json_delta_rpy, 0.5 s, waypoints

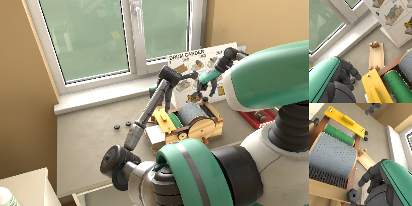R 605 -161 1003, 1 -2 -100, 25 97 -1, 21, tips 15 22 125, 15 72 125, 6 44 74, -10 41 66, -22 39 59. L 542 72 1053, -1 3 -100, -100 -1 1, 35, tips 15 -12 124, 15 -81 125, 7 -43 74, -10 -41 66, -21 -39 60. Base. Camera -215 331 1655, 77 -22 -59, -31 -95 -5

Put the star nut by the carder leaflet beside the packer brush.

{"right": {"position": {"x": 28.6, "y": -41.0, "z": 20.0}, "rotation": {"roll": 0.0, "pitch": 0.1, "yaw": -13.1}, "grip": 0.22, "thumb": {"thumb_x": 0.1, "thumb_y": -0.5, "thumb_z": 0.1}, "index": {"index_x": -0.4, "index_y": 0.2, "index_z": 0.0}, "middle": {"middle_x": -0.3, "middle_y": 0.0, "middle_z": -0.1}, "ring": {"ring_x": -0.1, "ring_y": 0.1, "ring_z": 0.2}, "little": {"little_x": 0.2, "little_y": -0.1, "little_z": -0.1}}, "left": {"position": {"x": -0.4, "y": 0.3, "z": -0.2}, "rotation": {"roll": -0.5, "pitch": -0.5, "yaw": -0.1}, "grip": 0.37, "thumb": {"thumb_x": 0.2, "thumb_y": -0.4, "thumb_z": 0.0}, "index": {"index_x": 0.1, "index_y": 0.5, "index_z": 0.0}, "middle": {"middle_x": 0.0, "middle_y": 0.0, "middle_z": 0.1}, "ring": {"ring_x": -0.1, "ring_y": -0.2, "ring_z": -0.7}, "little": {"little_x": 0.3, "little_y": 0.1, "little_z": 0.0}}, "base": {"forward": 0.0, "left": -0.1, "turn_left": 0.0}}
